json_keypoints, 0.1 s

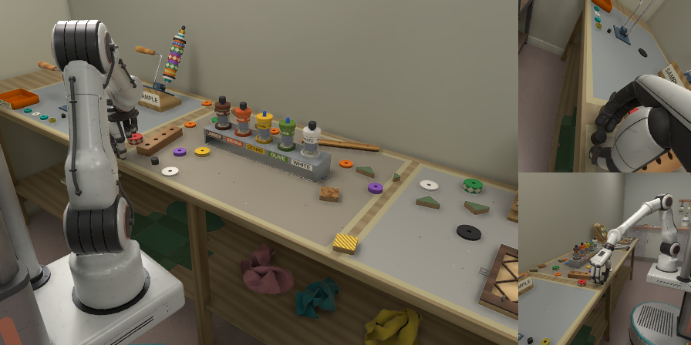R 397 510 824, 0 0 -100, 30 95 0, 35, tips 21 38 176, 34 94 178, 9 94 178, -14 57 94, -30 56 84. Base. Camera -250 -747 1518, 63 59 -50, 69 -73 1
{"arm": {"points": [396.2, 510.5, 943.8, 388.4, 484.1, 823.8, 405.0, 536.1, 823.7], "thumb": [20.9, 38.3, 176.4], "index": [33.6, 94.2, 177.8], "middle": [9.2, 94.3, 178.1], "ring": [-14.0, 57.2, 93.9], "little": [-30.1, 55.5, 84.5]}, "base": [0.0, 0.0, 0.000]}

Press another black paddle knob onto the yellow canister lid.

{"arm": {"points": [395.7, 510.3, 944.1, 388.0, 484.1, 824.2, 404.5, 536.0, 824.1], "thumb": [21.0, 38.8, 176.3], "index": [33.6, 93.7, 177.8], "middle": [9.2, 93.8, 178.1], "ring": [-14.0, 57.3, 93.7], "little": [-29.9, 55.3, 84.4]}, "base": [-0.1, 0.1, 0.000]}
